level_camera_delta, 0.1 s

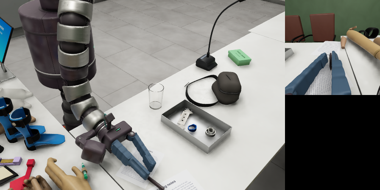R 9 637 457, 70 22 -68, -67 -13 -73, 19. Camera 673, 0 60 80, 100 0 0

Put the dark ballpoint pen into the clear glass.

R503514503499500499500
